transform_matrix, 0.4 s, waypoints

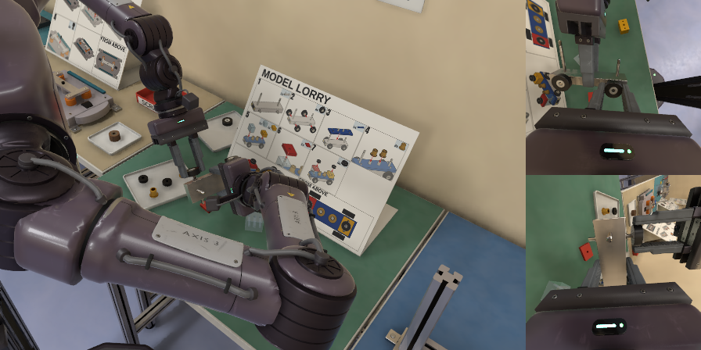R 409 68 127, -12 85 -51, -7 50 86, 44. L 357 91 164, 6 -50 -86, -99 -14 1, 30. Base. Camera 125 -615 807, 37 65 -67, 88 -47 4
right matrix: -0.990 -0.075 -0.121 0.409 -0.142 0.502 0.853 0.068 -0.003 0.862 -0.507 0.127; gripper: 0.044
left matrix: 0.123 -0.990 0.065 0.357 -0.853 -0.139 -0.503 0.091 0.507 0.007 -0.862 0.164; gripper: 0.030
base: 0.000 0.000 0.000

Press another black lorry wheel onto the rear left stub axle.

right matrix: -0.990 -0.069 -0.123 0.409 -0.141 0.495 0.858 0.069 0.002 0.866 -0.499 0.130; gripper: 0.034
left matrix: 0.123 -0.990 0.065 0.359 -0.854 -0.139 -0.502 0.080 0.506 0.007 -0.863 0.144; gripper: 0.000
